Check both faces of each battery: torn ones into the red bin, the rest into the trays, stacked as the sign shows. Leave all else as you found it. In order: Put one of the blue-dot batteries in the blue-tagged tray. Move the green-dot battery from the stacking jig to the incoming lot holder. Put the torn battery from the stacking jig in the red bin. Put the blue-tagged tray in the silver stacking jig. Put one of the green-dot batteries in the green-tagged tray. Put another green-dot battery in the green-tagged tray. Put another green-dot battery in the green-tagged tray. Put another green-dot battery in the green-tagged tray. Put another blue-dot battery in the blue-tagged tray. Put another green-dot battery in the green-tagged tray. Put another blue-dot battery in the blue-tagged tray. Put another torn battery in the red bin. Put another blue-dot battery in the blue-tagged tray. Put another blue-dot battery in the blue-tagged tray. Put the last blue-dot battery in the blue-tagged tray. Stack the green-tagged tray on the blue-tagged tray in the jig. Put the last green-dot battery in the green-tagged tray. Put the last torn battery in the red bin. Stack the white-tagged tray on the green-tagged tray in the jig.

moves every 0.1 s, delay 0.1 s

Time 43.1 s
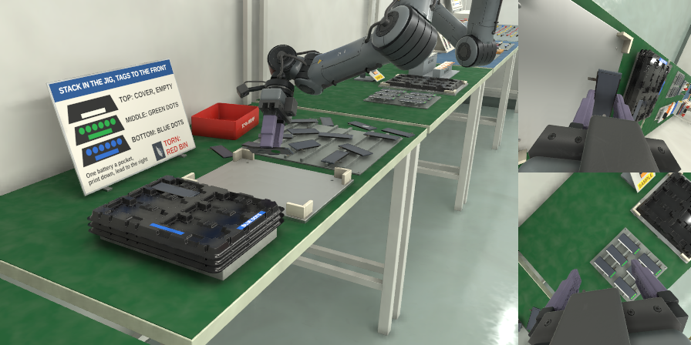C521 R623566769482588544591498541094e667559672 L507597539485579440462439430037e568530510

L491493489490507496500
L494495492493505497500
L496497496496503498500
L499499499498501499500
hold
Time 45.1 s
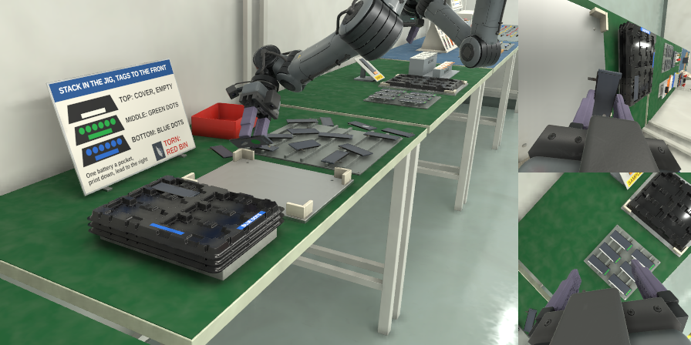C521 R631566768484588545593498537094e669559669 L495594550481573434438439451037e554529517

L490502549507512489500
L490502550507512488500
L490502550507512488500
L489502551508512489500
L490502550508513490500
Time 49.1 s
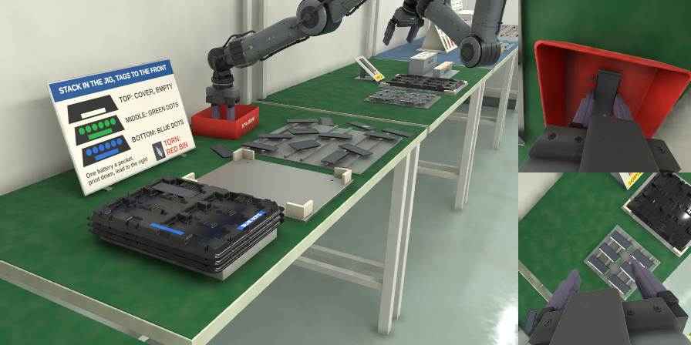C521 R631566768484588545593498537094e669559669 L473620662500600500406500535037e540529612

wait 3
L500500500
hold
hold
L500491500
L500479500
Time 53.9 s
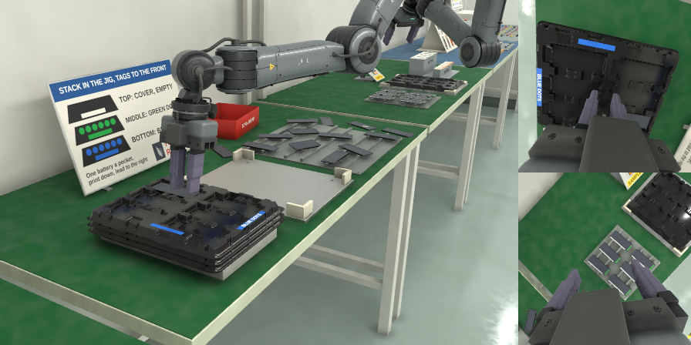C521 R630566768484588545593499537094e669559669 L467597481491598484414500551026e549540535

L500514500
L500515500
L500514500
L500511500
L500508500e501499496
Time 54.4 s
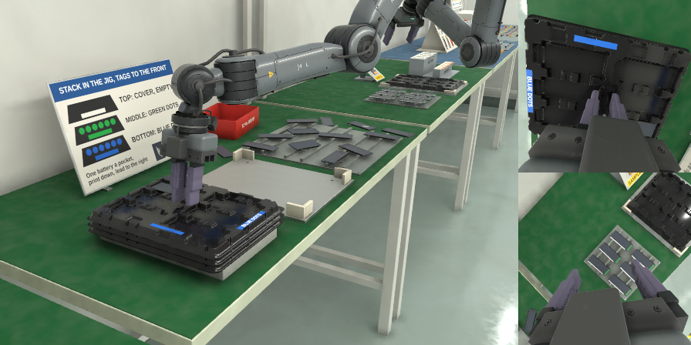C521 R631566768484588545593498537094e669559669 L467604480491598485414500551023e549539534

L500505500e501499497
Le501500499
hold
hold
L500500500500500500496
hold
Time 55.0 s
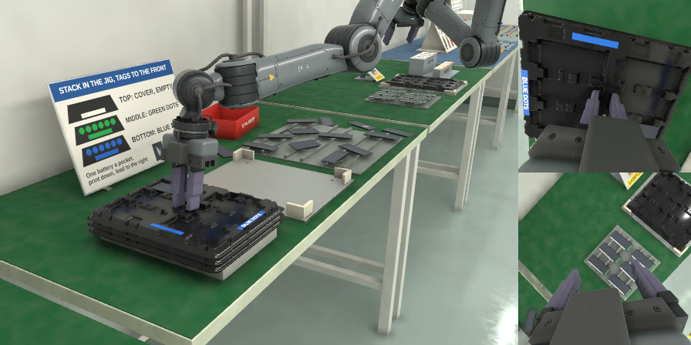C521 R631566768484588545593498537094e669559669 L467605480491598484414500551023e549539534

hold
L500500500500500500496
hold
L500500500500500500496
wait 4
L501493501
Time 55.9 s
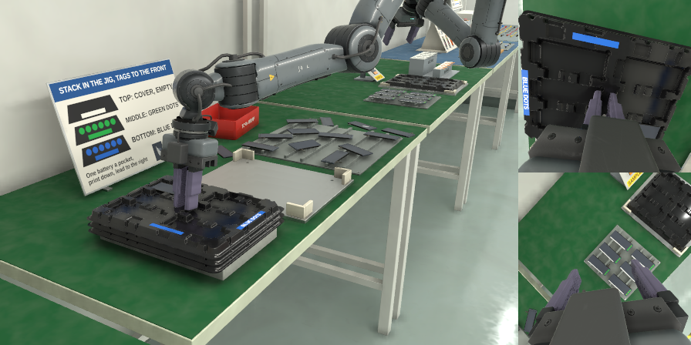C521 R631566768484588545593498537094e669559669 L467605480491598484414500551015e549539534

L503488505
L509490516
L517495529
L523499540
L526500545
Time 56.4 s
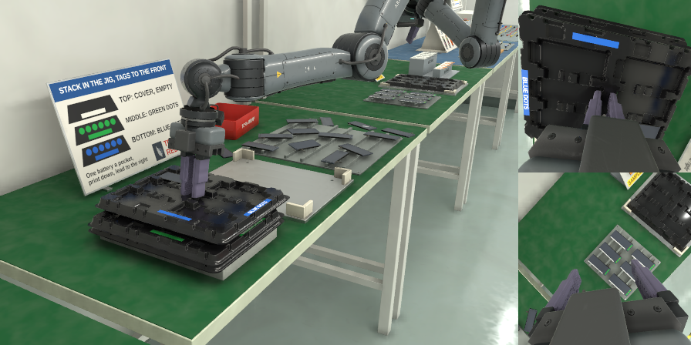C521 R630566768484588545593499537094e669559669 L471601487491598484414500551015e555545539

L527500546500500500500
L526500546
L527501546
L527501546
L527501547
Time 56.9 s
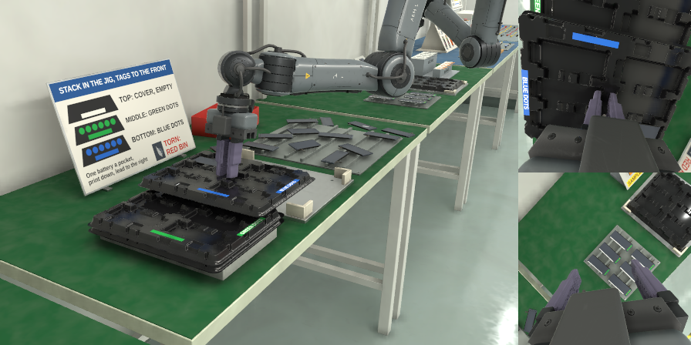C521 R631565768484588545593498537094e669559669 L486601513490598484414500551015e575556555

L526500547
L525501544
L524503541
L519508533
L514513523
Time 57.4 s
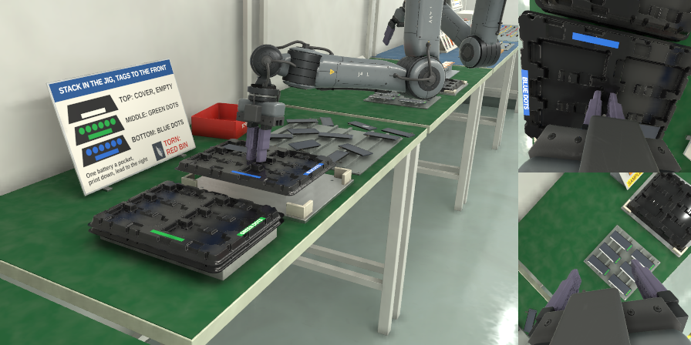C521 R631565768484588545593498537094e669559669 L501602538491598484414500551015e594558561

L508514515
L505513509
L503509505
L501504502
hold
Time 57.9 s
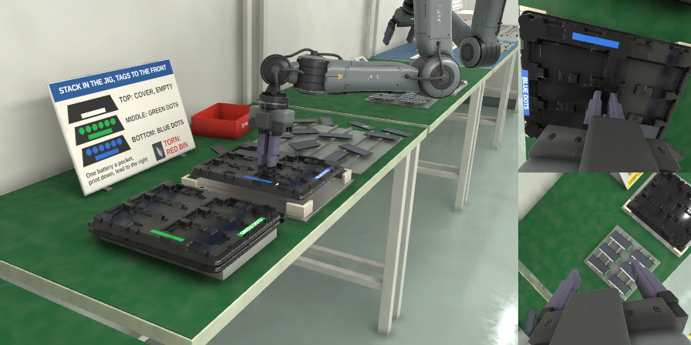C521 R631565768484588545593498537094e669559669 L506608546491598484414500551015e601558559

hold
hold
L501503499
L501506499
L501508500
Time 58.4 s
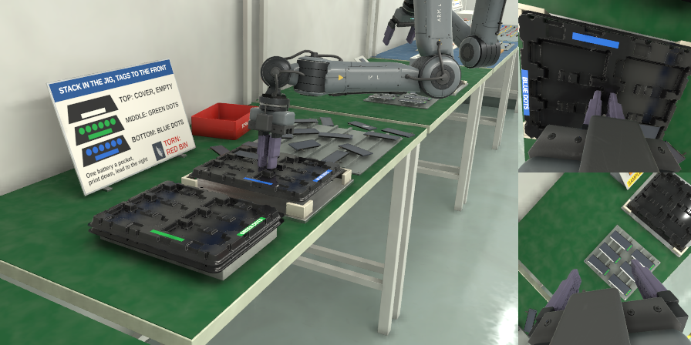C521 R631566768484588545593498537094e669559669 L506610546491598484414500551015e601558559

L500508500
L499508500
L500508500
L500508500
L500507500
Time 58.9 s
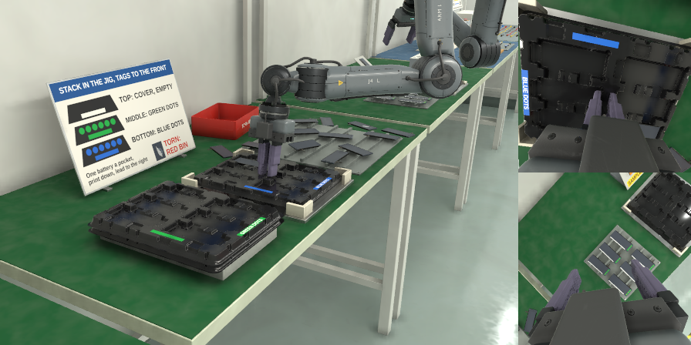C521 R631566768484588545593498537094e669559669 L506615546491598484414500551015e601557558

L500505500
L500502500500500500510
L500500500500500500509
L500500500
hold
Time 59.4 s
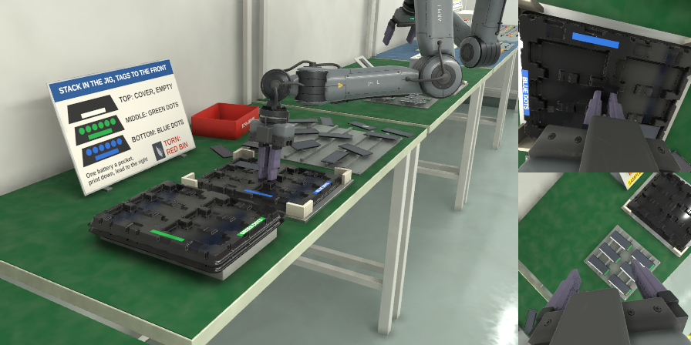C521 R631566768484588545593498537094e669559669 L506616546491598484414500551021e601557557

hold
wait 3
L500493501
L501485505500502499526
L503483518500506498500
L506486533500510498500
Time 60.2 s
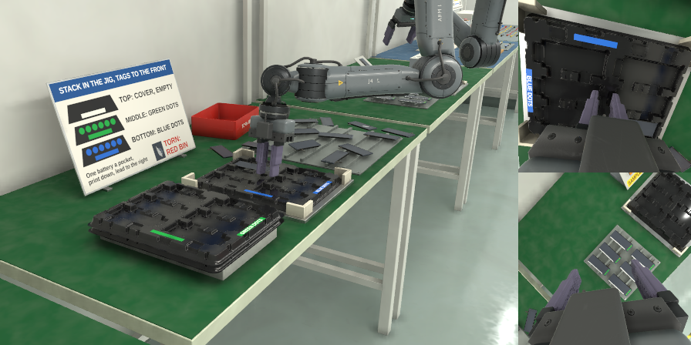C521 R630566768484588545593498537094e669559669 L506612547491598484415501553024e602557558

L508492543501513497500
L510498547502515496500e501500507
L509500549502516496500e499500508
L508499550502516497500e497501507
L507499550502516497500e494502507
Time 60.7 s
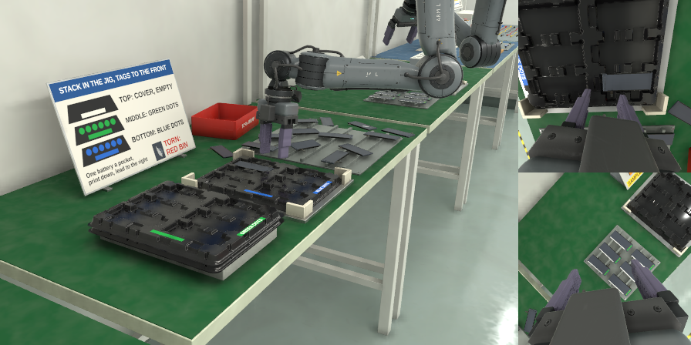C521 R631565768484588545593498537094e670559669 L511609572494599488433504574050e602557560

L505500550502516497500e491502509
L503499550502516497500e488503512
L502499550502516497500e487503515
L502499550502516497500
L501499550503516497500
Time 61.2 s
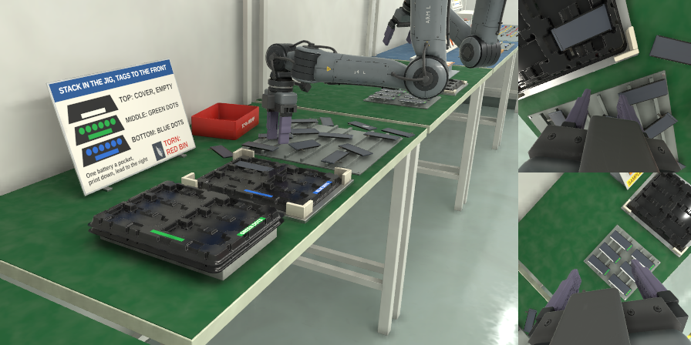C521 R631566768484588545593498537094e670559669 L514608600496600493459505591050e595559566

L500499549503517498500
L500499550503517498500
L499499548502516498500
L498499545502515498500
L498499534502511499500
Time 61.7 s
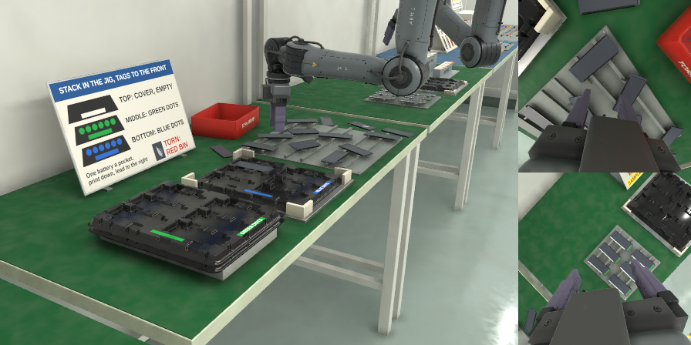C521 R631565768484588545593498537094e670559669 L514608628499600498490502599050e586559578

L499499523502508499500
L500499512
L500500504501501500500
L500500501
hold
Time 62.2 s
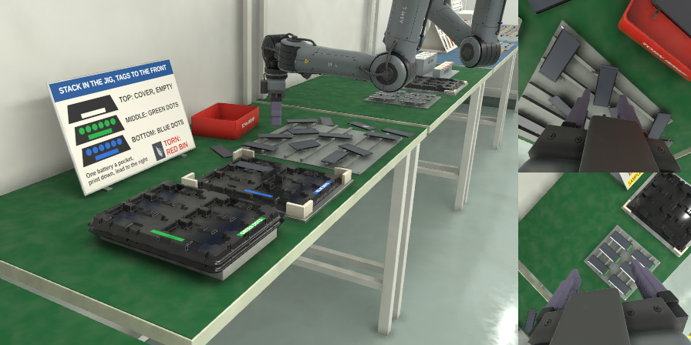C521 R630565768484588545593498537094e669559669 L513608637500600500500500600050e583558582

hold
hold
L500508500
L500515500500501500500
L500518499
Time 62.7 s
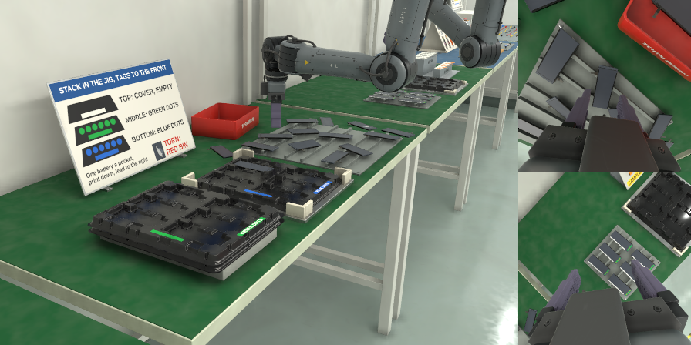C521 R631566768484588545593498537094e669559669 L514611637500600500501500600050e583558581

L500518500
L500515500
L500511500
L500506500
hold
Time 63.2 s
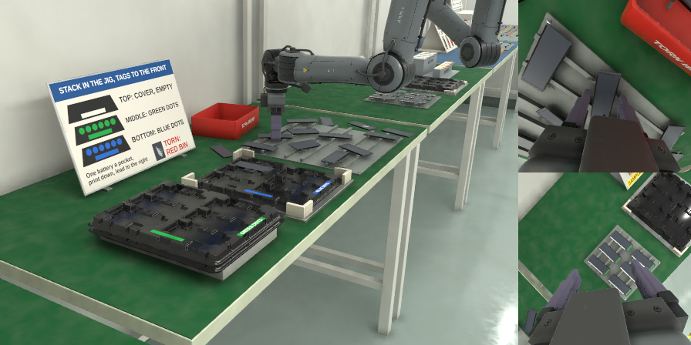C521 R631566768484588545593498537094e669559669 L514618637500600500501500600050e581558578

hold
L500500500500500500460
L500500500500500500460
L500500500500500500460
hold
L500500500500500500461
hold
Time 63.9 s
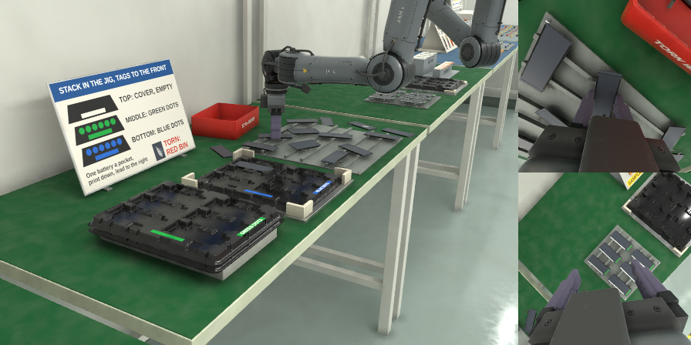C521 R631566768484588545593498537094e669559669 L514618637500600500501500600037e581558578

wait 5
L500491499
L500482496499499500500
L501478483496496501500
L502478468492493502500
L502482455489491503500
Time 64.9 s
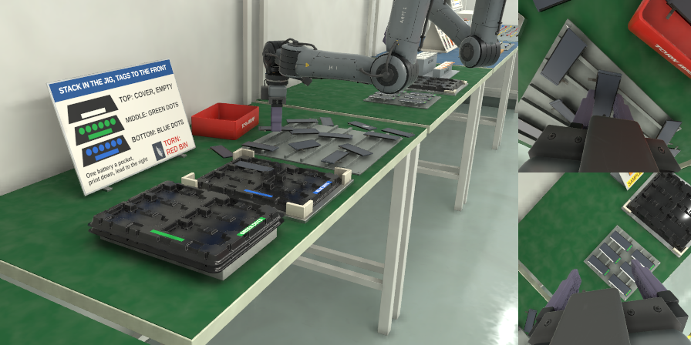C521 R631565769484588545593498537094e669559669 L514609629498600494495506600037e584559576

L502487449488490504500e504501471
L503490446488489505500e504499468
L503492445487488505500
L503493444487489506500
L502493445488489506500
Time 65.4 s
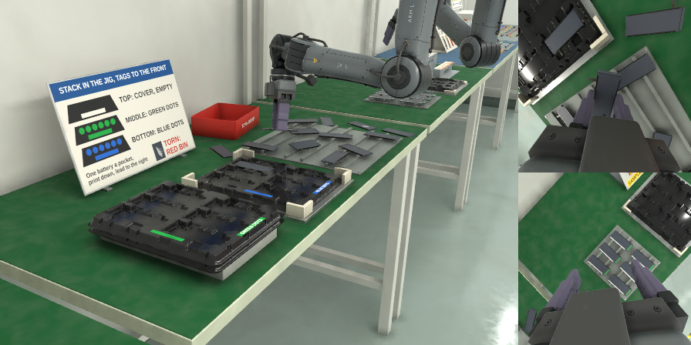C521 R631565768484588545593499537094e669559669 L515603599492595470473527592037e586558556

L502492445488489507500
L503492446488489508500
L503492446488490508500
L503492445488490508500
L502492446488490509500
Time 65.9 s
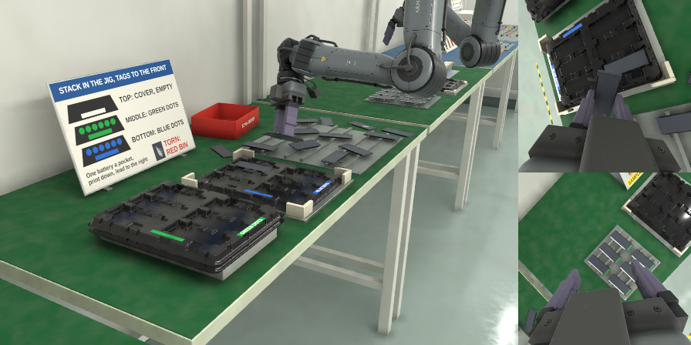C521 R631566768484588544593499537094e669559669 L516599572487585450453539579037e586552537

L502492446488491510500e499478462
L503491447489491510500
L504492450490492510500
L502493460492494508500
L501495472494496506500
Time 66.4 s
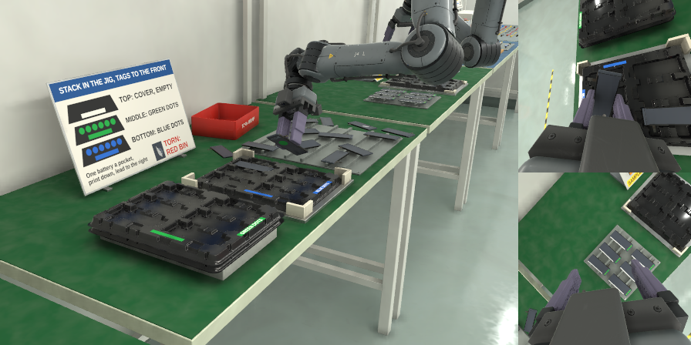C521 R631566768484588544593499537094e669559669 L518594541482569430432542559037e584537513

L501497485496497503500
L500499494
L500500499
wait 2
L500500500
L497500499500499500500
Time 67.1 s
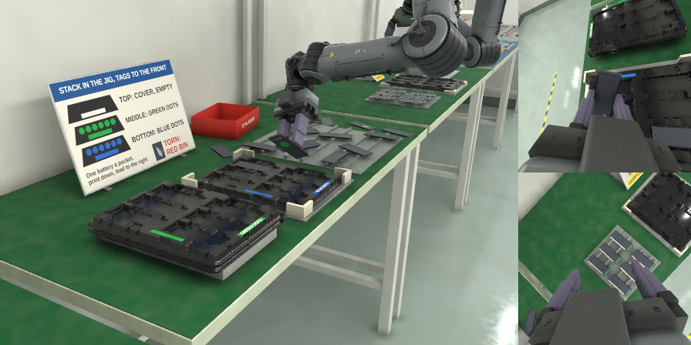C521 R631566768484588545593498537094e669559669 L518594537482566427429542556037e584534511

L491500497501497500500
L485499495503495500500
L480498492504493500500
L476497490504491500500
L472496488505489500500e493518524
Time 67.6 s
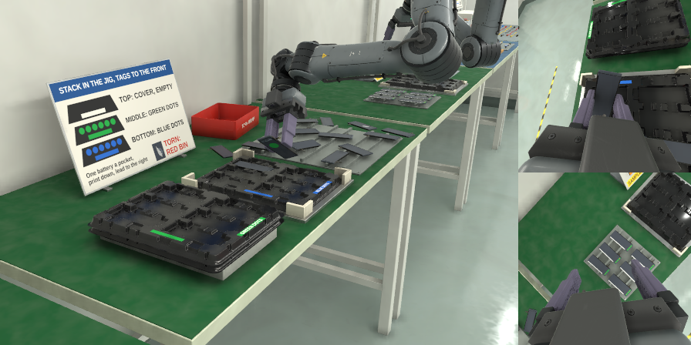C521 R631566768484588545593498537094e669559669 L510593534489569429424540551037e584538515

L470496487506488500500e488519527
L469495485506486500500e482516527
L468493482506485500500e475512526
L468492481507483501500e470508525
L467492479509480502500e465503523
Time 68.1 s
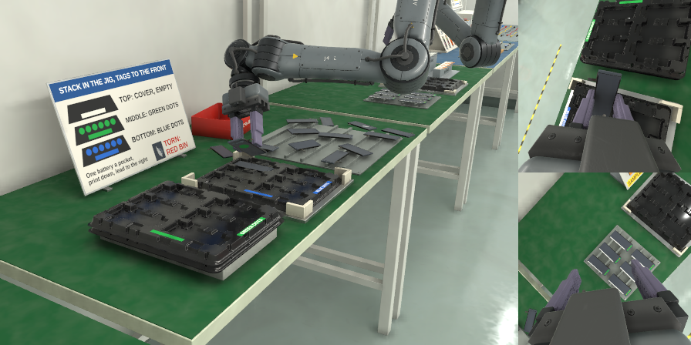C521 R631565768484588545593498537094e669559669 L491590524510579439411535531037e572548532

L467492476509478503500e460497520
L468492474509476504500e458491515
L470493474509474505500e459486510
L473495475509473507500e461483505
L476497475509473508500e466480501
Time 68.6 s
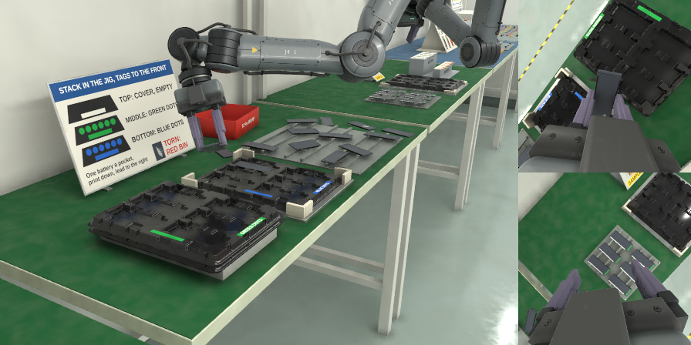C521 R630566768484588545593499537094e669559669 L475587511527590465404525491037e549542540

L479500476508473509500
L481503477507471510500
L483509479506468512500
L483517483506464515500
L484524491504464516500
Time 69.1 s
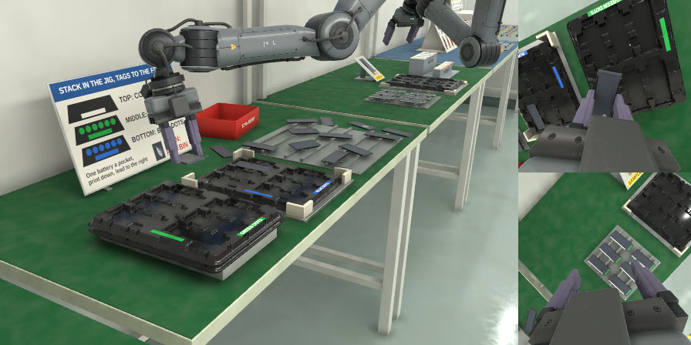C521 R630566768484588545593499537094e669559669 L465590501521597492417513446037e538534539

L487527501502469515500
L490524508500477512500
L493518510499485508500
L495510507499492505500e507508505
L498504503499496502500
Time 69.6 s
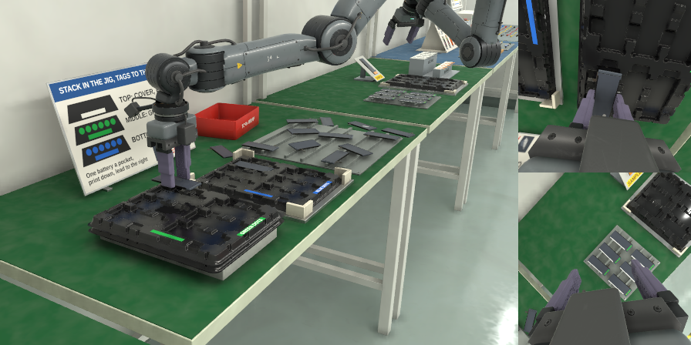C521 R631565769484588545593498537094e669559669 L459602504500600500448501414037e538537544

hold
hold
hold
L500504499
L500509499
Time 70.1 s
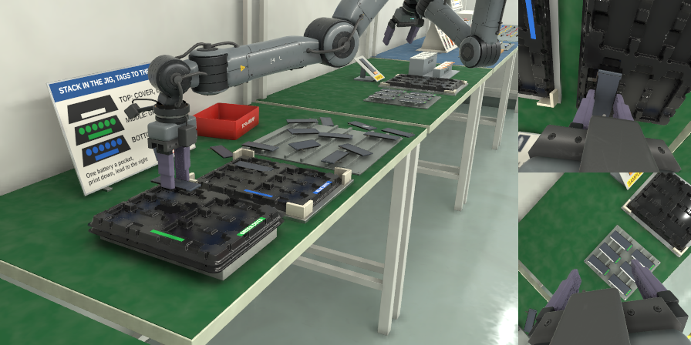C521 R631566768484588545593498537094e669559669 L459604503500600500449500414037e539537544

L500510499
L500508500
L500507500
L500507500
hold
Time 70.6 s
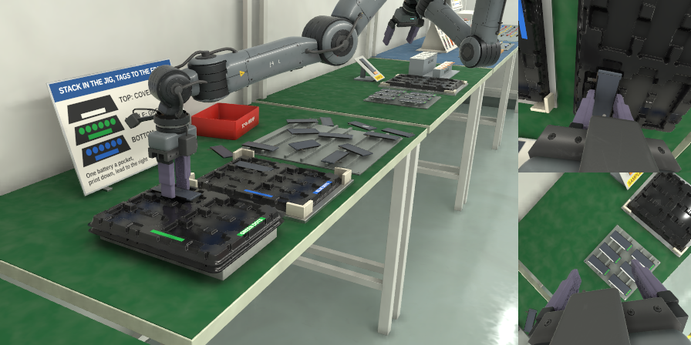C521 R631565768484588545593498537094e669559669 L459608503500600500449500414037e538536544

L500501500500500500510
L500500500500500500507
hold
hold
hold
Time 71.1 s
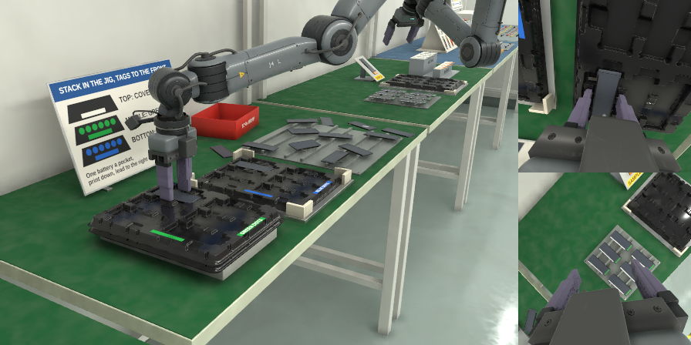C521 R631566768484588545593498537094e669559669 L459609503500600500449500414044e538536544

hold
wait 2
L500492501
L501485506500501500506
L503486521500503500500
L505491537500506500500
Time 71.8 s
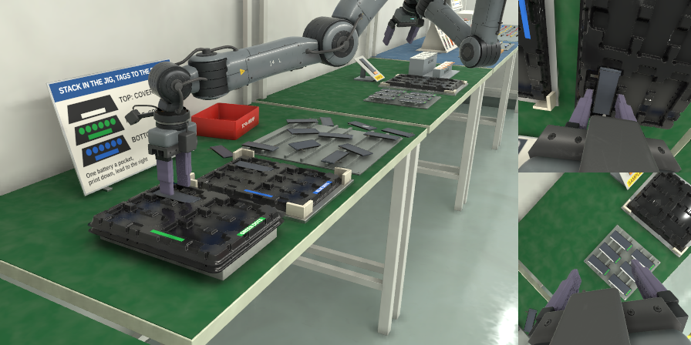C521 R630566768484588545593499537094e669559669 L459604505500600500448500414044e541539547

L507497547500507500500
L508502550500508500500
L508505551500508500500
L507506552501508500500
L507505551501508499500
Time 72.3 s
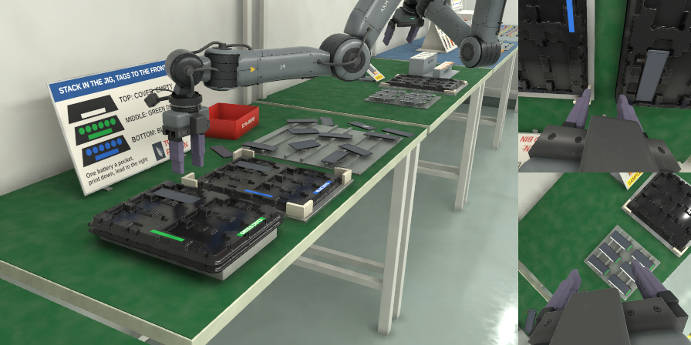C521 R631566768484588545593498537094e670559669 L463604529500600499438499422050e549548557

L508505551500508499500
L508505551500508500500
L508505551500508500500
L507505551500507500500
L507505551501507500500
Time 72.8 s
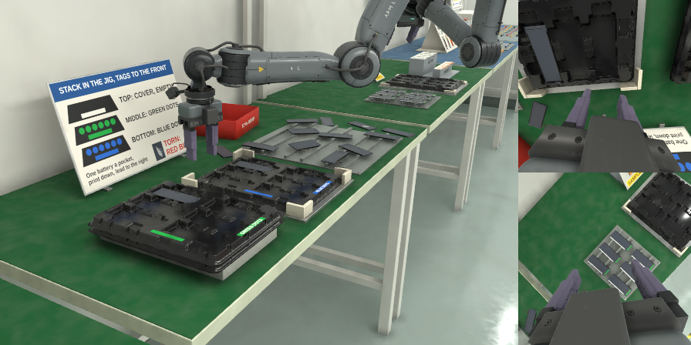C521 R631566768484588545593498537094e670559669 L468607561500600499425500433050e559553568

L507505550501508500500
L507505551500508500500
L507504551500508500500
L508504551501508500500
L508505549501508500500
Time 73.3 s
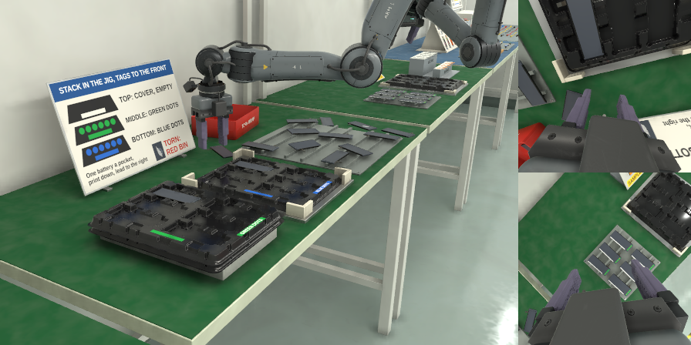C521 R631566768484588545593498537094e670559669 L472609586500600500417500444050e561554574

L507505547500507500500
L505503537500505500500
L503501524500504500500
L502501512
L501501505
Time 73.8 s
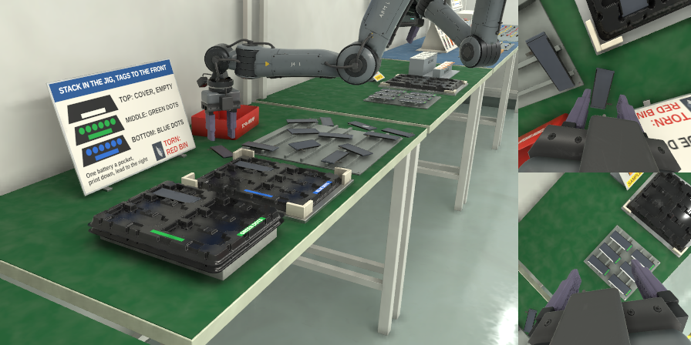C521 R631565768484588545593498537094e669559669 L475611609500600499411500455050e561553580

hold
hold
hold
L500507501
L500515501
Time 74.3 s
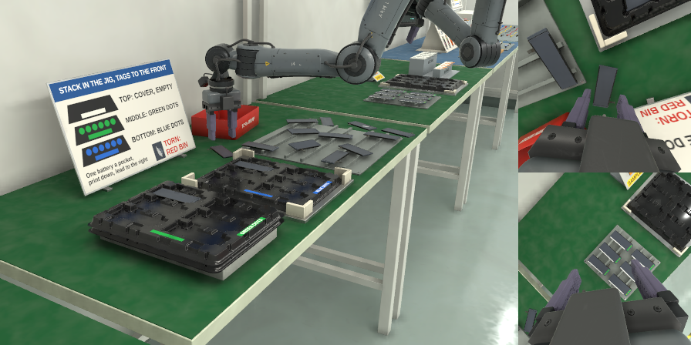C521 R630566768484588545593498537094e669559669 L475612610500600500411500455050e561553581

L501518501
L500518501
L500515500
L500510500e499500498
L500506500e499500497
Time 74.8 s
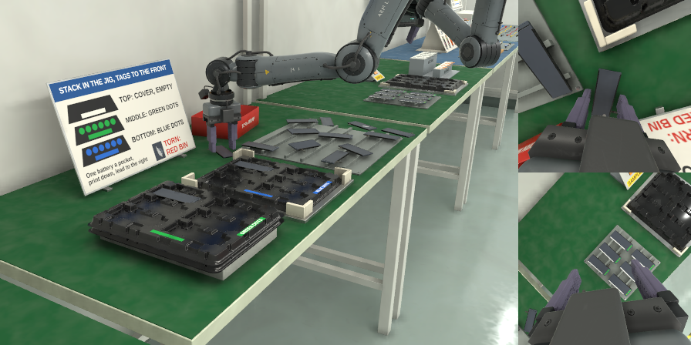C521 R631565768484588545593498537094e669559669 L476621610500600500411500455050e560553581

hold
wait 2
L500500500500500500460
L500500500500500500460
L500500500500500500460
hold
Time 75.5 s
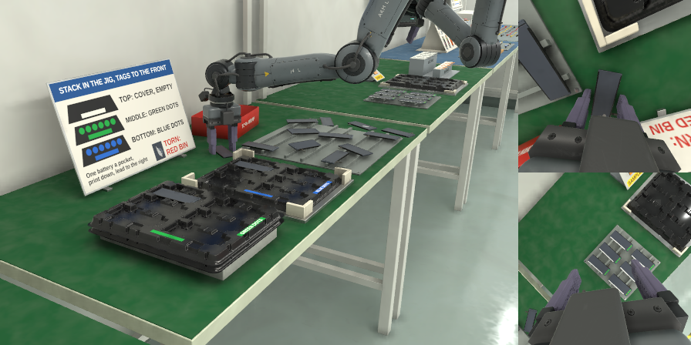C521 R631566768484588545593498537094e669559669 L476622610500600500411500455047e560553581

L500500500500500500460
L500500500500500500490
L500500500500500500490
L500500500500500500490
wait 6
L500492500
L501484498500501500500
L506477490497503501500
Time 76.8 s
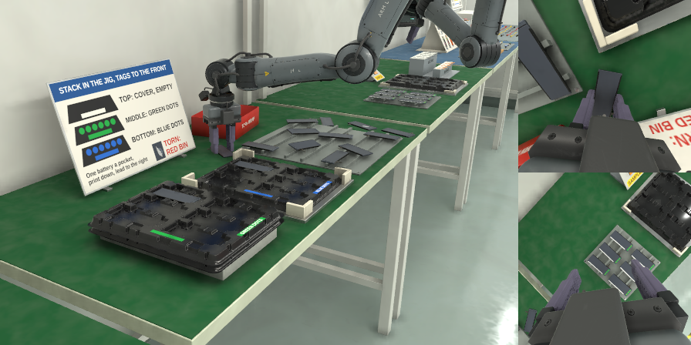C521 R631565768484588545593498537094e669559669 L476619610500600500411500455037e561553580

L512473480494505503500
L518474469491507504500
L522477462489509505500
L523479460488510505500
L524481459487510504500
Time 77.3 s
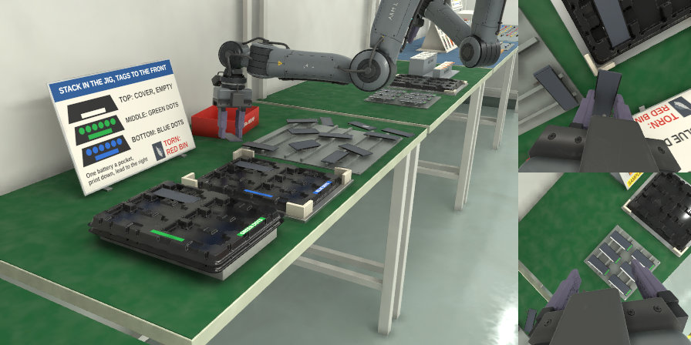C521 R630566768484588545593499537094e669559669 L484605595491599485406486468037e572556560

L524482458487510504500
L524483458487510504500e518490451
L524483459486510503500
L524482459486510503500
L523481459486509503500
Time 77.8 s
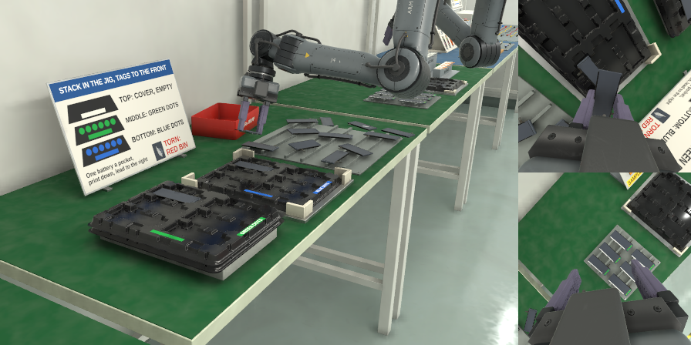C521 R631566768484588544593499537094e669559669 L498595572478591464404473492037e580549531

L524481458486508502500
L524481459485508501500
L524482460485508501500e503460455
L523482460485508501500e501456459
L522482462486507501500
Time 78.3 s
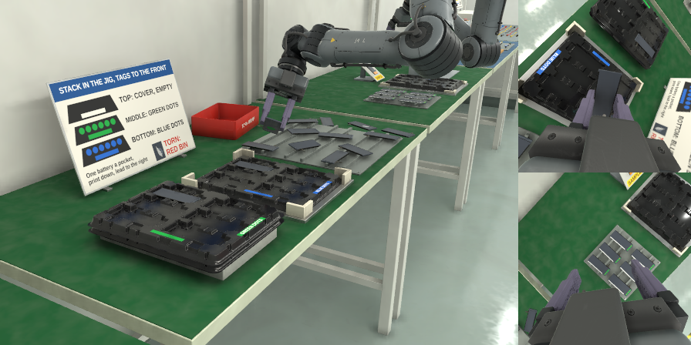C521 R630565768484588544593499537094e669559669 L511585549467577445406471516037e582527505

L518486471489505500500
L512490480492503500500
L507495489495502500500
L503498495
hold
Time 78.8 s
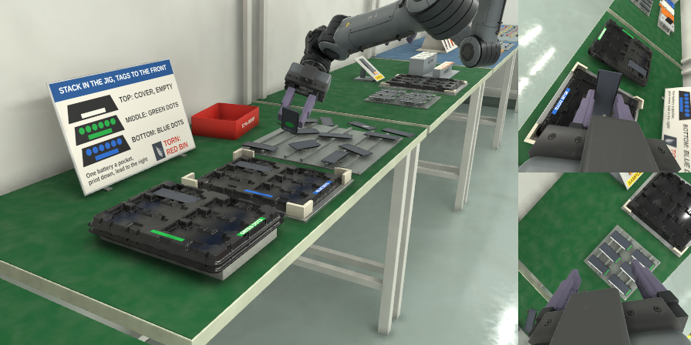C521 R631566768484588545593499537094e669559669 L518579537461567437408473528037e580514496

hold
hold
L499501496499502497500
L498502492500505493500
L497503488500508490500
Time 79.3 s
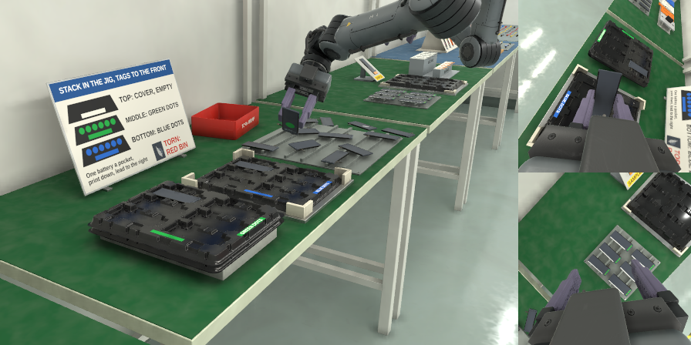C521 R630565768484588545593499537094e669559669 L518579535463569438408479532037e584515496

L497503485500511488500
L496503484501512487500
L497504484501512487500
L497504484500513488500
L496503483500513488500
